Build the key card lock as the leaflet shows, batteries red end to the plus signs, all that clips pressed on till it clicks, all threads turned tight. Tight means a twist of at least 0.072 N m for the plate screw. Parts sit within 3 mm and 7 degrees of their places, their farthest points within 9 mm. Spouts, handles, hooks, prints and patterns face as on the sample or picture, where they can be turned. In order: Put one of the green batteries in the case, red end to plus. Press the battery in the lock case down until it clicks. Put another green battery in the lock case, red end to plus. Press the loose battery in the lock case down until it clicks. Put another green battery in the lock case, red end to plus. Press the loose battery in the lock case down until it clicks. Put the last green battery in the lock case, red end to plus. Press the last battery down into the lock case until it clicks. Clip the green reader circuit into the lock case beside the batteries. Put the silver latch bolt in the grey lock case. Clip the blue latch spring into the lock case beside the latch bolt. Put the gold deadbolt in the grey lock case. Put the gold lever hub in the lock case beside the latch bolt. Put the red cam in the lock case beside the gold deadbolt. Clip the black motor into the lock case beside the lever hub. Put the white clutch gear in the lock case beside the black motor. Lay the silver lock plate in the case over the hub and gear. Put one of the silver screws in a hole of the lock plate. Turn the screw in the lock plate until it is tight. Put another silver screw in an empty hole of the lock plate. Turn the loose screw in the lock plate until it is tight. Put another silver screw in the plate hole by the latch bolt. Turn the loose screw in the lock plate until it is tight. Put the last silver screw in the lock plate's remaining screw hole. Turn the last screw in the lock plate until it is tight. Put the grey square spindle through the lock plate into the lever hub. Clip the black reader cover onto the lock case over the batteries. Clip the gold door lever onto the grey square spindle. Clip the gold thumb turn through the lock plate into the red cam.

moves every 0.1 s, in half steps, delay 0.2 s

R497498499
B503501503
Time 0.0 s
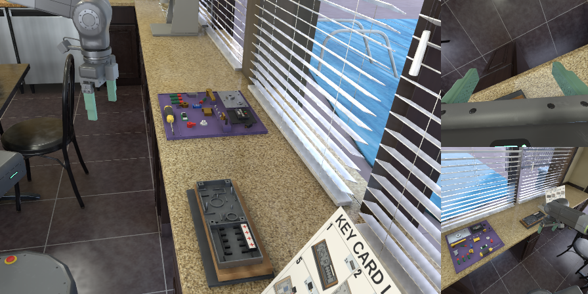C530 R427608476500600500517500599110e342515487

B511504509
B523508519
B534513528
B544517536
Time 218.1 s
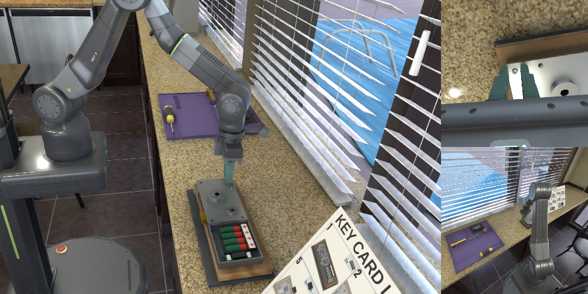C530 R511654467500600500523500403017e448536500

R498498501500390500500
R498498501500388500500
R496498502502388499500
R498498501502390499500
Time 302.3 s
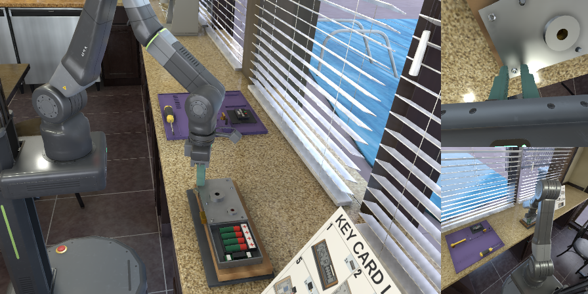C530 R492654463500600500498500400018e438529498

R497498504500390500500
R498498501500388500500
R498500501500388500500
R498500501500388500500
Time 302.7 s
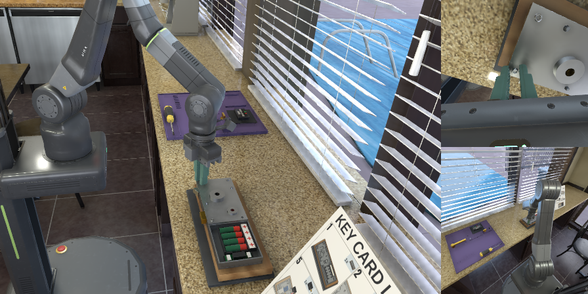C530 R492654463500600500569500428014e438529498

R496498502500390500500
R498498501500390500500
R498498501502388499500
R498498501502388499500
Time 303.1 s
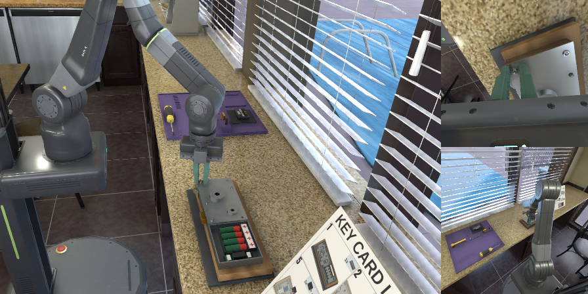C530 R492654463500600500600500503014e438529498

R498498501500390500500
R498498501500390500500
R496498502500388500500
R496498502500388500500
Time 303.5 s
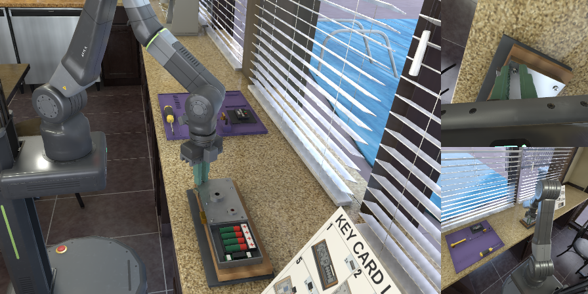C530 R493654463500600500557500582014e438529498

R498498501499390498500
R498498501499390498500
R498498501500390500500
R498498501500388500500
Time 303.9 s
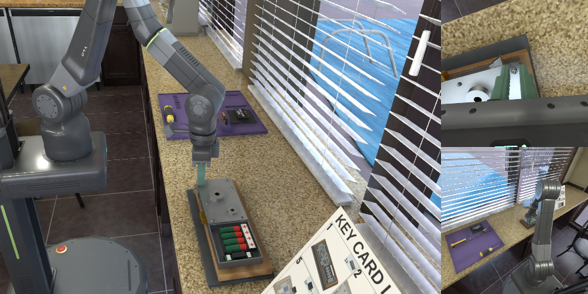C530 R492654463500600500478500598014e438529498

R498498501500388500500
R496498502500390500500
R497498504500390500500
R499498503499388498500
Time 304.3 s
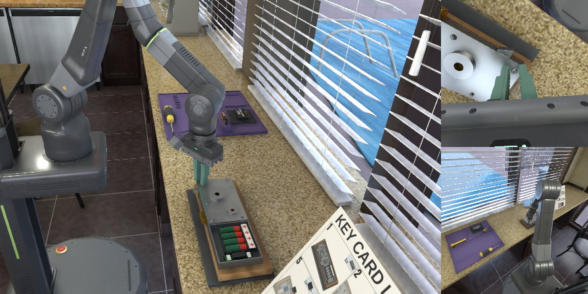C530 R492654463500600500413500550014e438529498

R498498501499388498500
R498498501500390500500
R498498501500390500500
R498500501500388500500
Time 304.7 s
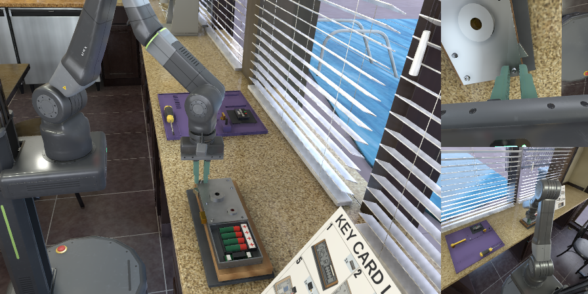C530 R492654463500600500405500470014e438529498

R496498502500396500500
R498498501500436500500
R498498501499476498500
hold
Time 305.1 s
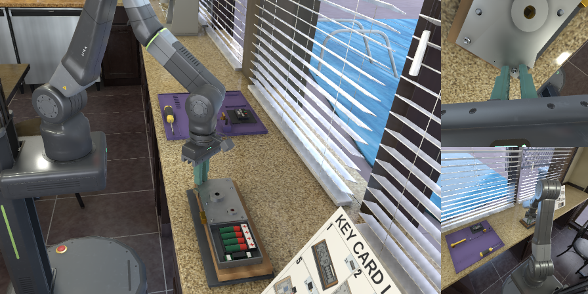C530 R492654463500600500445500416014e438529498

hold
R498498501500504500486
R498498501500512500500
R498498501500550500500
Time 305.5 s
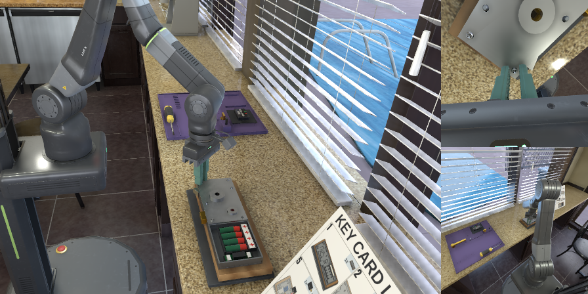C530 R492654463500600500446500416014e438529498

R496500502500590500500
R496500502500606500500
R496500502500610500500
R496500502500612500500
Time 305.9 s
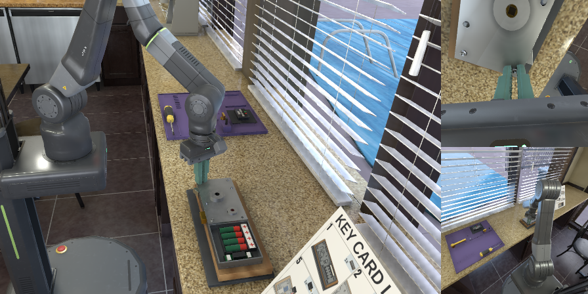C530 R493654463500600500410500456007e438529498

R496500502500612500500
R496500502500610500500
R496500502500610500500
R496500502500612500500
